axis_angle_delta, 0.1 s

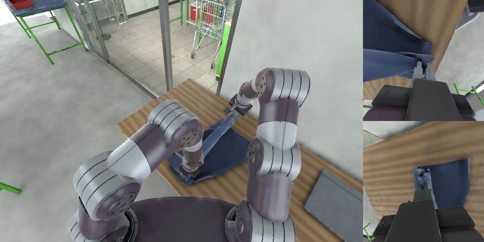R 580 -285 400, 31 -4 -95, -71 -68 -20, 4. L 304 -26 294, 12 10 -99, -70 72 -1, 11. Base. Head 0 52. Camera 13 -5 1048, 62 0 -78, 0 -100 0

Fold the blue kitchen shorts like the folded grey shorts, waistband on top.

right position: 0.2 0.1 -0.1; rotation: -0.59 0.80 0.05 0.1; gripper: 0.0
left position: 0.1 0.1 -0.1; rotation: -0.50 0.86 0.03 0.2; gripper: 0.6
base: -0.2 -0.1 0.0
